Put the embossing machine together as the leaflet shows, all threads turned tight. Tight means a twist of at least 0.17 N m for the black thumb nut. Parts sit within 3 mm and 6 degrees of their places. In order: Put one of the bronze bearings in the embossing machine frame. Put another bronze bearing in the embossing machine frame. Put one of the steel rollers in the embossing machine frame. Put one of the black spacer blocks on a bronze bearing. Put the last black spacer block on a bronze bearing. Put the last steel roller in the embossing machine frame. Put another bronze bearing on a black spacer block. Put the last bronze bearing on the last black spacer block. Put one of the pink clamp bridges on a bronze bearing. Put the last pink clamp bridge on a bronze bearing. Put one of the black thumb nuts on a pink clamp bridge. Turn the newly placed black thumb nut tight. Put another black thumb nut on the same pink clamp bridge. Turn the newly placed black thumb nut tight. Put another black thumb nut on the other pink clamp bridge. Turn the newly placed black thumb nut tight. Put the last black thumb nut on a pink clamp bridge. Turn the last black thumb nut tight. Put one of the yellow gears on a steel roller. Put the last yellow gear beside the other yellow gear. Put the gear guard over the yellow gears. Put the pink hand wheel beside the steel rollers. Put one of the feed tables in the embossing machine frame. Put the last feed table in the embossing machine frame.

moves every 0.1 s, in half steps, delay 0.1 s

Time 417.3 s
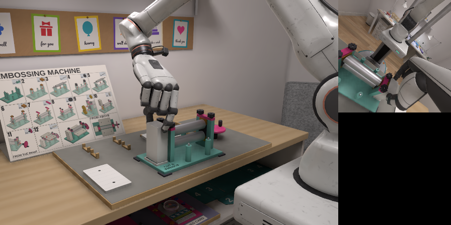C515 R497561463490599493563501423031t521531676i521603678m509564589r485561579l469560572e552455430

hold
hold
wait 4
R503498500497498500500
R503498500496498498500
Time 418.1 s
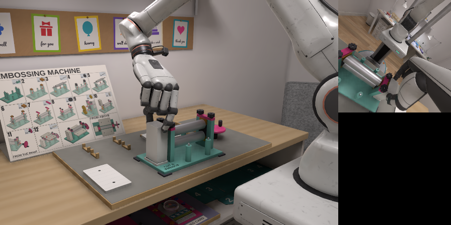C515 R497561463490599493563501423031t521531676i521603678m509564589r485561579l469560572e552455430

R503498500
R501498499499500499500
hold
R503500500
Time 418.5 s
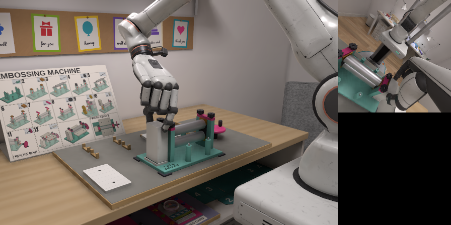C515 R497561463491599491564499423031t522531676i521603678m509564589r485561579l469560572e551456431

R503500500
R503502500
R503502500
R503502500
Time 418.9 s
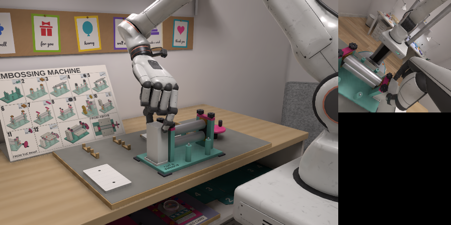C515 R497561463491599490564498423031t522531676i521603678m509564589r485561579l469560572e551457432

R503504500
hold
hold
hold
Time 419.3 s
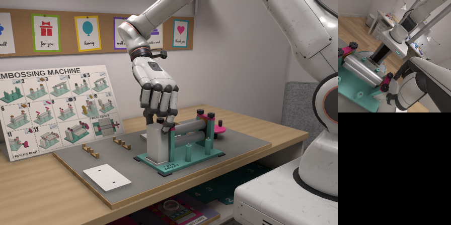C515 R497562464491599490564498423031t522531676i521603678m509564589r485561579l469560572e550457432

R503498500499500501500
R503498500499498501500
R503498500497498503500t501512498
hold
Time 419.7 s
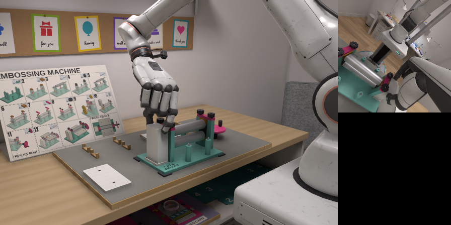C515 R497562464491599490565498424031t522531676i521603678m509564589r485561579l469560572e550457432

R503498500497500503500
hold
R503500500
hold
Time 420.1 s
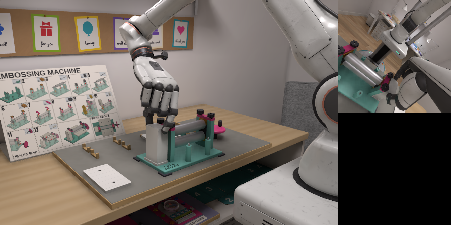C515 R497562464489599488565498424031t522531676i521603678m509564589r485561579l469560572e551457432

hold
Rt500509499i501490498
Rt500503500i500497500
Rt500499500i500501500
Ri500502500
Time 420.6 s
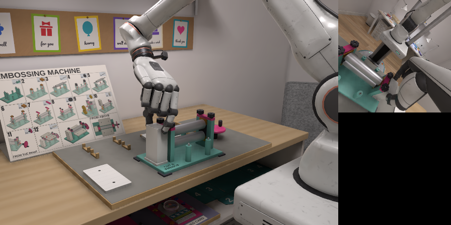C515 R497562464489599488565498424032t521530677i521603678m509564589r485561579l469560572e551457432

Rt500498500i500502500
Rt500498500i500502500
Rt500494500i500506500m500499502r500499502l500499502
Rt500494500i500506500m500499508l500500504
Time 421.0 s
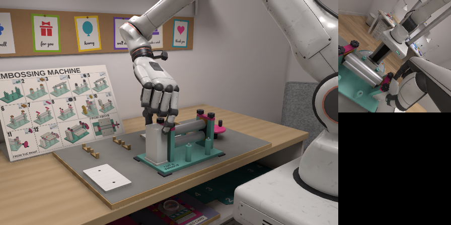C515 R497563464489599488565498424036t521528677i521606679m509564589r485561579l469560572e551457433

Rm500497511r500497508l500498505
Rm500498510r500498505l502497508
Rt500499500m500500508r501496506l501498505
Rr500499507l501500504
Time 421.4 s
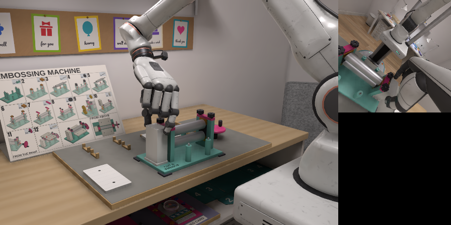C515 R497562464489599488565498424042t521523677i521611679m509561601r486558586l469557580e551457432

Ri500500499m500501503l500500502
Rr500501505l500500502
hold
Rm500500501l501499501
R500494497l501499501
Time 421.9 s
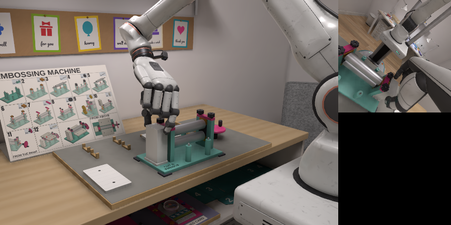C515 R497562464489599488565498424043t521522677i521611678m509562605r486557593l469557583e551457432

R495478491l501499501
R489462488
R493470490
Rl500500501
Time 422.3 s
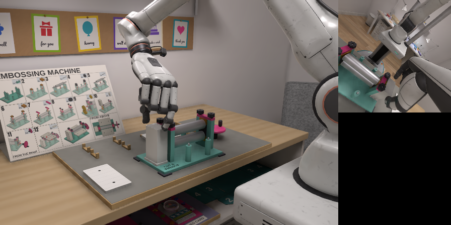C515 R495558462489599488565498424043t521522677i521611678m509562605r486557594l470556584e551456431

hold
hold
R503498500
hold
Re501506499
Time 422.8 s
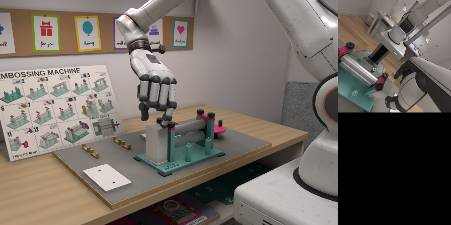C515 R495557462489599488565498424043t521522677i521611678m509562605r486557594l469556585e551456431

Re503512497
R501496499e504516496
Re504518496
Re504524496
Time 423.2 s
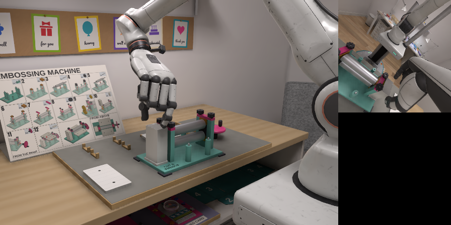C515 R495557462489599488565498424043t521522677i521611678m509562605r486557594l469556585e552458430

Re506528494
Re506530494
Re506532494
R503498500e506534494
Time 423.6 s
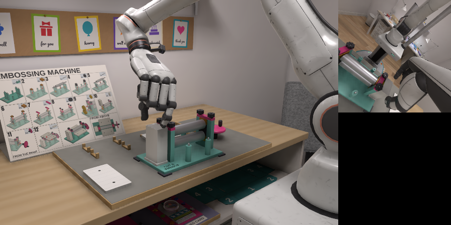C515 R494557462489599488565498424043t521522677i521611678m509562605r486557594l469556585e553464429

Re506536494
Re504536496
Re504536496
Re504536496
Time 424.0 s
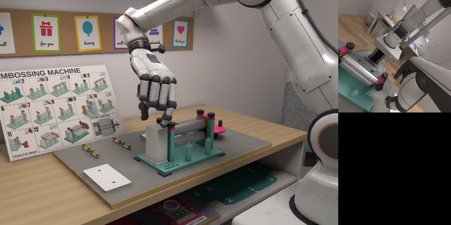C515 R494557462489599488565498424043t521522677i521611678m509562605r486557594l469556585e555471428

Re503536497
Re503536497
Re503536497
R503500497e501536499
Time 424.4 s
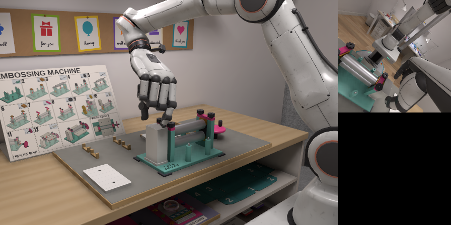C515 R494557462489599488565498424043t521522677i521611678m509562605r486557594l469556585e556479427

Re501530499
R503500500e500522500
R503500500e500518500
Re500514500
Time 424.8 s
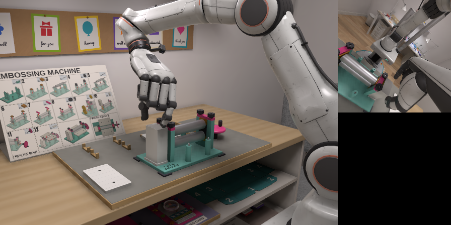C515 R494557462489599488565498424043t521522677i521611678m509562605r486557594l469556585e556485427

hold
hold
hold
hold
R504490499501500501500
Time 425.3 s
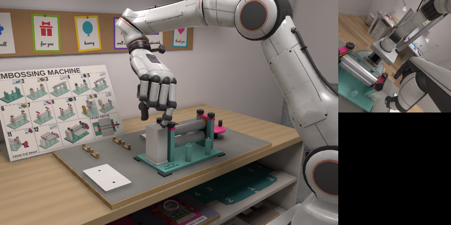C515 R494557462489599488565498424043t521522677i521611678m509562605r486557594l469556585e556487427

R504482499
R503484497
hold
hold
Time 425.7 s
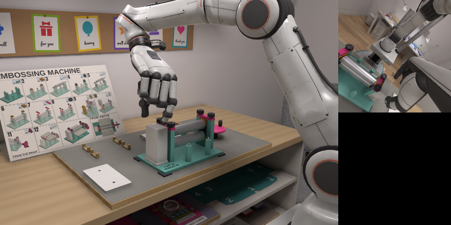C515 R495554462489599488565499424043t521522677i521611678m509562605r486557594l469556585e557486426

hold
hold
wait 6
R527496491t500494500i500505500
R554492481t500488500i500511500
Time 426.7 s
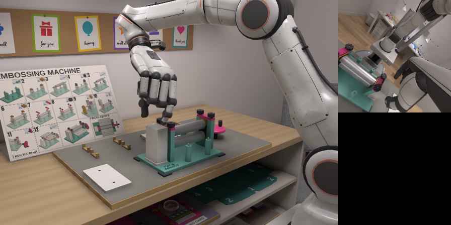C515 R495555462489599488565498424043t521522677i521611678m509562605r486557594l469556585e557487426

R580484473i500511500
R598482469t500493500
R615482473
R622484480
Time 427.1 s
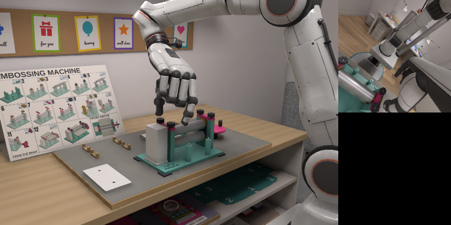C515 R510552457488599489565500424060t521511677i521623678m509562605r486557594l469556585e570479417

R626486493
R623488510499498496500
R607492525499490496500
R587494536497478497500
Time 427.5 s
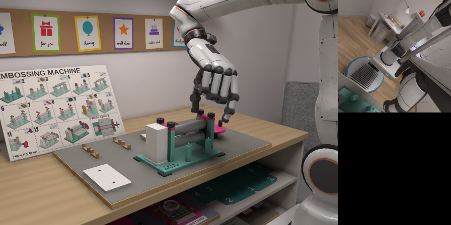C515 R537549455487598489565500424061t521510677i521623678m509562605r486557594l469556585e586473405

R564498541497460497500
R547500541497446497500
R537502542496440498500
R533502543496438498500
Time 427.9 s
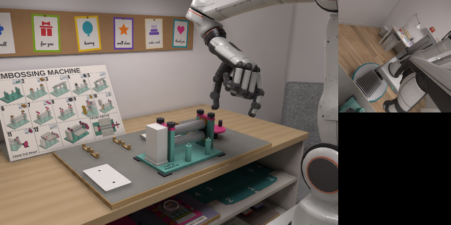C515 R552548463489598483584500445061t521510677i521623678m509562605r486557594l469556585e588473404

R530504546497436500500
R527506549497438500500
R523508550499438499500
R517510553499436499500
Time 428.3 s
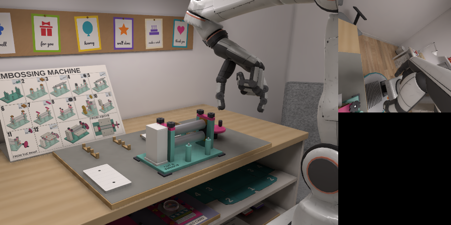C515 R559549473498597476599500490061t521510677i521623678m509562605r486557594l469556585e588473404

R510512551499436499500
R506514550499438499500
R502516551499438499500
R498520549499438499500
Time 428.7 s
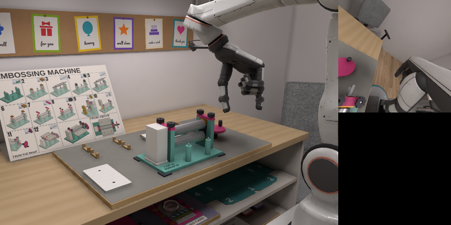C515 R562552484511596474593500537061t521510677i521623678m509562605r486557594l469556585e588473402

R491522548499436499500
R485524545500438497500
R484524544500438497500
R481526541500438497500
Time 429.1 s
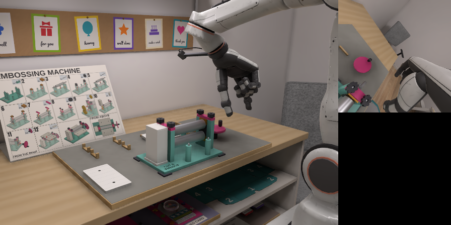C515 R561557495524595478566500575061t521510677i521623678m509562605r486557594l469556585e590473401

R478526538501438499500
R475526538501436499500
R475526538503436497500
R477528536503438497500
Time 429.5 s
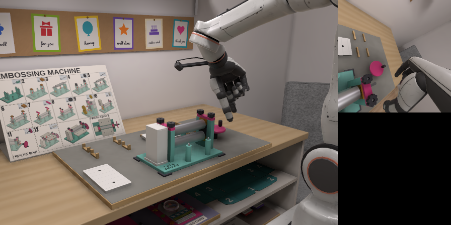C515 R557563505535593490524501597061t521510677i521623678m509562605r486557594l469556585e592473398

R479528536503438497500
R479526536504438499500
R479526536504436499500
R480526534504440499500
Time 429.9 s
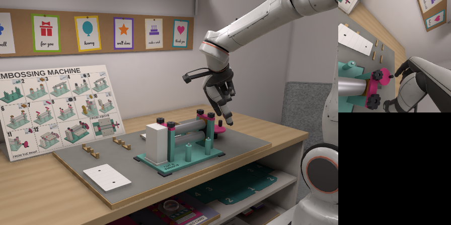C515 R552570514539592508477502597061t521510677i521623678m509562605r486557594l469556585e593473396

R485522528503450500500
R490520524503460500500
R494522517504472502500
R496526510504482502500
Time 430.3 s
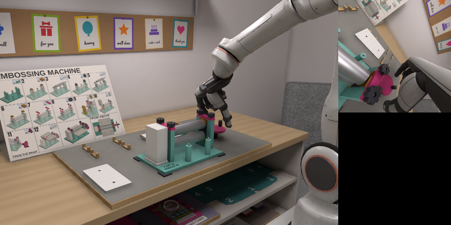C515 R548575521535591523442502582061t521510677i521623678m509562605r486557594l469556585e592473398

R498518504
hold
hold
hold
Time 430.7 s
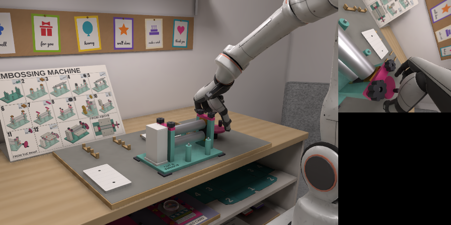C515 R547579522533591527436500577061t521510677i521623678m509562605r486557594l469556585e592473399

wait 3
R499500499
hold
hold
R500498500500498500500
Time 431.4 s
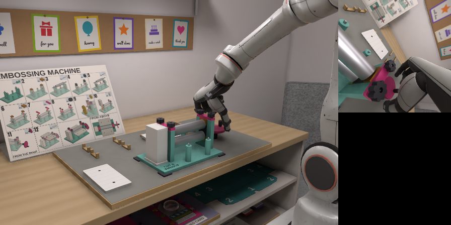C515 R547579522532591527436500577061t521510677i521623678m509562605r486557594l469556585e592473399

hold
R501504499
R500514497
R500520497
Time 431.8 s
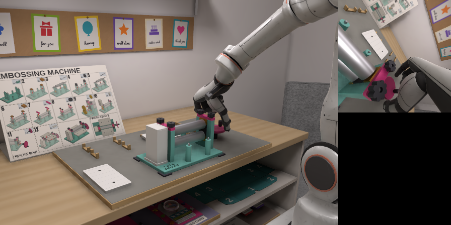C515 R547579522532591527435500576061t521510677i521623678m509562605r486557594l469556585e592473399

R501518499
R501512499
R501506499
hold
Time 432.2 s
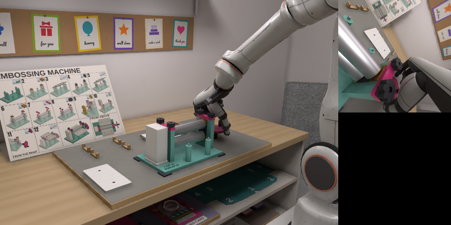C515 R547583522532591527435500576061t521510677i521623678m509562605r486557594l469556585e591473401

hold
Rt500507500i500493500
hold
hold
Rt500504500i500494500
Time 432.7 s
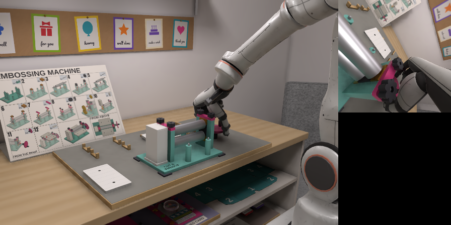C515 R547583522532591527435500576054t521515677i521618678m509562605r486557594l469556585e591473401

Rt500504500
Rt500499500i500499500
Rt501504500i501496500m500500499r500500499l501500499
Rt501509500i501491500m500499495r500500496l501500496
Rt501513499i501488499
Rm500500495r500500496l501501496
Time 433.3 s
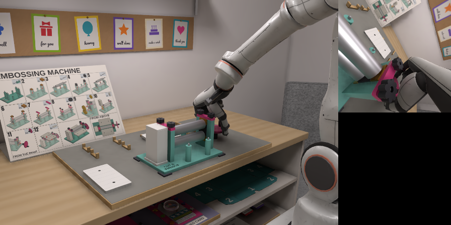C515 R547583522532591527435500576049t521517677i521614678m509561602r486557592l470556582e591473401

Rt500514499i501487499m500500495r500500496l501501496
Rr500500496
Rm500500496r500501496l500501497
Rm500500496r500501496l500501497
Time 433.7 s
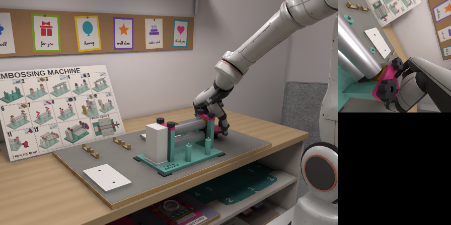C515 R547583522532591527435500576048t521518677i521614678m509561597r486557587l470557578e591473401

hold
R501488499t501513499m500500496r499501496l500501497
R501466499
R501454499497502503500m500501497r499501497l500501497
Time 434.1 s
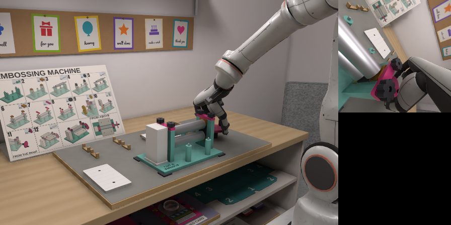C515 R547582522532591527435500576048t521518677i521614678m509562592r486558582l470558574e591473400

R504458499493502507500
R507468499490500510500i501486499m500502498r500502499l500501499
R507480499487500512500
R507486499484502518500
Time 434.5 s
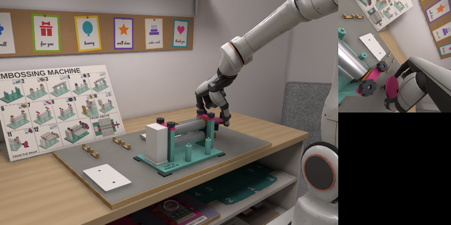C515 R547574522527594522436501577049t521518677i521614678m509563589r486559580l469559572e593473397

R509490497481502521500r499502499
R513490496480500525500
R516492493475500529500
R519492493470502535500
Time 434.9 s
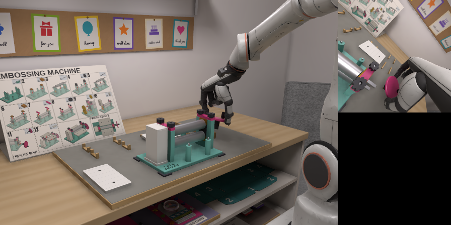C515 R549572520511599507436501577049t521518677i521614678m509564589r485561580l469560572e593473399

R521496491464502540500
R524500491461502546500
R524508491461502546500
R523516492459502544500
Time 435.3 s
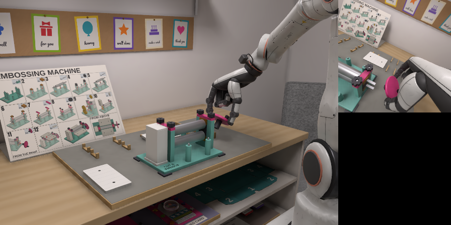C515 R552572517480596481437502577049t521518677i521614678m509564589r485561580l469560572e593473408

R520522492459502544500
R519528493458500546500
R516532496457500544500
R513532496460502542500
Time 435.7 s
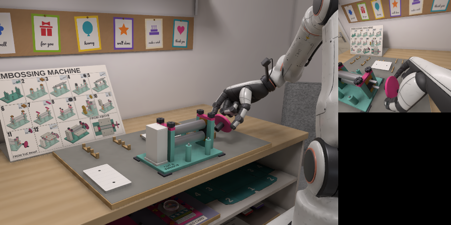C515 R554575514450574455436503577049t521518677i521614678m509564589r485561580l469560572e598478427

R510528493462502539500
R503524489471502531500
R492516486481500521500
R488508484488500511500
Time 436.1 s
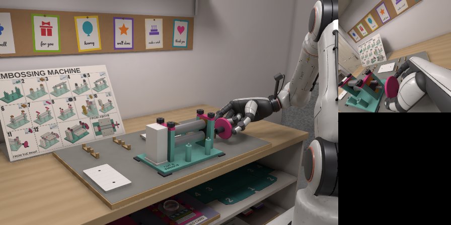C515 R554580512433546441436505577049t521518677i521614678m509564589r485561580l469560572e604488445

hold
hold
hold
hold
R500498497
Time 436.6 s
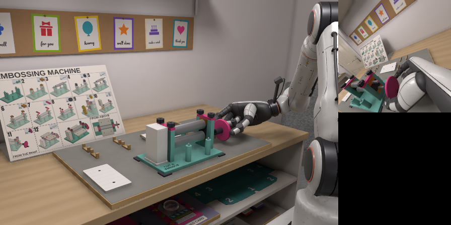C515 R553580511432542440436506577049t521518677i521614678m509564589r485561580l469560572e604490447

R499500496
hold
R500498497
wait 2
R500498497501500501500
R499496496503502503500
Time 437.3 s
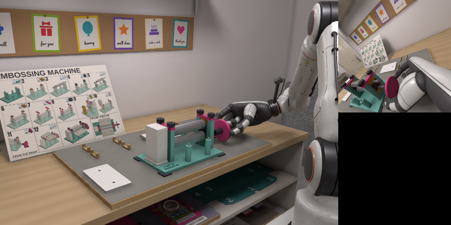C515 R553580510432542440436506576049t521518677i521614678m509564589r485561580l469560572e604490447

R499496496506502503500
R494496494506502503500
R493498493
R492498491
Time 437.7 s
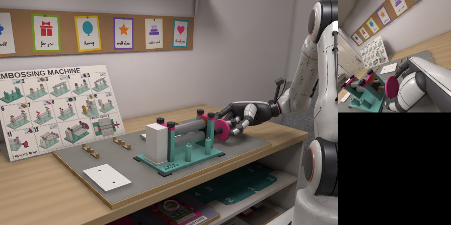C515 R552580510431543442437502577049t521518677i521614678m509564589r485561580l469560572e604489446

R492498491
R490498490t503513499i501487499
R500498497
R501498499501500501500
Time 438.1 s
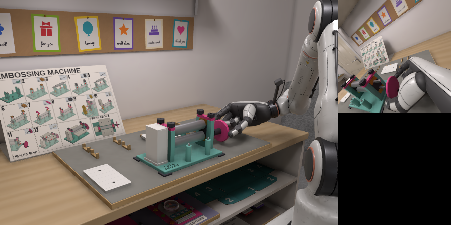C515 R551580509430543442437502578049t519518677i521614678m509564589r485561580l469560572e604488445

hold
hold
hold
hold
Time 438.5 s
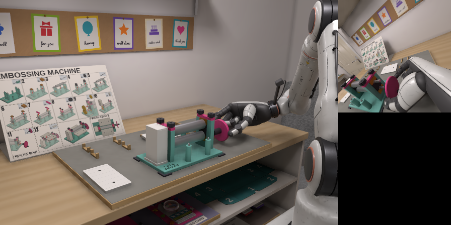C515 R551580509430543443437501578049t522518677i521614678m509564589r485561580l469560572e604488445

R503498500
R506498503
hold
hold
hold
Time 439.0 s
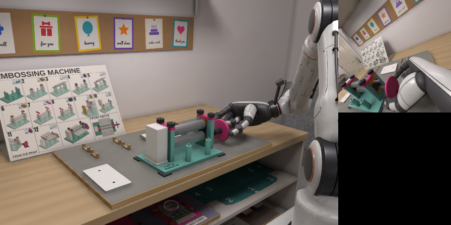C515 R552580510430543443437501578050t522518677i521614678m509564589r485561580l469560572e604489446

hold
R500498500t500513499
R501496501
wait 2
R500498497
hold
R500498497500500503500
R500498497498498504500
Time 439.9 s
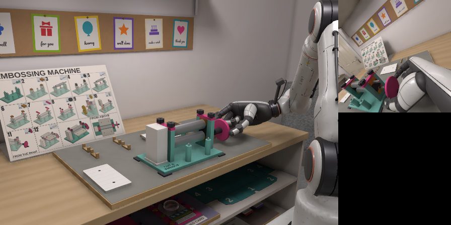C515 R552580510430543443437501578049t521518677i521614678m509564589r485561580l469560572e604489446

R497500497498498507500
R494498494
R493498493
R492498491
